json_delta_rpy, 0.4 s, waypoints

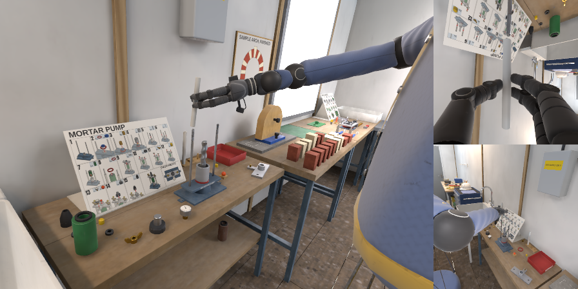R 744 -214 392, 66 68 -31, -72 70 1, 11, tips 0 -16 176, 15 18 179, -15 17 178. Base. Camera 149 402 528, 59 -74 -33, -76 -65 9

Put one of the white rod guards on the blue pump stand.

{"arm": {"position": {"x": -3.1, "y": -0.7, "z": -6.4}, "grip": 0.00, "thumb": {"thumb_x": 0.0, "thumb_y": 9.6, "thumb_z": -3.8}, "index": {"index_x": 0.0, "index_y": -10.6, "index_z": -3.7}, "middle": {"middle_x": 0.0, "middle_y": -9.0, "middle_z": -3.0}}}
